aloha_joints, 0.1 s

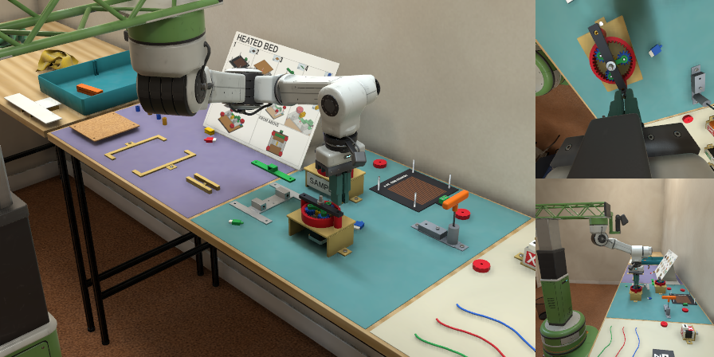R joints -35 68 88 124 -72 -103 -165, 626 -160 132, 0 0 -100, 98 -19 0, 7. Torso joints 460. Base. Camera -407 -1126 934, 57 67 -47, 75 -66 -3
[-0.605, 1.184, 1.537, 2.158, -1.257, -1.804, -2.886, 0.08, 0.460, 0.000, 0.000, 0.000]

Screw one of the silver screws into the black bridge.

[-0.613, 1.174, 1.556, 2.164, -1.245, -1.796, -2.884, 0.00, 0.459, 0.000, 0.000, 0.000]
